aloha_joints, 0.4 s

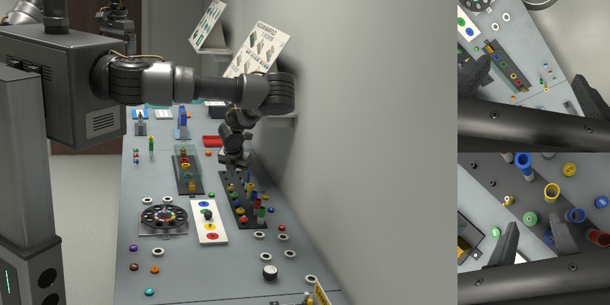R joints 89 51 -124 113 -38 -33 -48, 524 -324 114, 44 7 -89, 16 -99 0, 42. L joints 138 12 -85 125 -69 45 -146, 312 52 503, 0 0 -100, 0 100 0, 110. Torso joints 885. Base. Camera -715 -1066 808, 78 50 -39, 56 -82 7
[2.407, 0.209, -1.490, 2.184, -1.208, 0.793, -2.549, 1.00, 1.556, 0.885, -2.164, 1.975, -0.657, -0.569, -0.843, 0.38, 0.885, 0.000, 0.000, 0.000]

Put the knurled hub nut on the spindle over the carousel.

[2.405, 0.211, -1.493, 2.183, -1.209, 0.791, -2.553, 1.00, 1.498, 1.034, -2.108, 1.729, -0.398, -0.223, -1.455, 0.38, 0.885, 0.000, 0.000, 0.000]
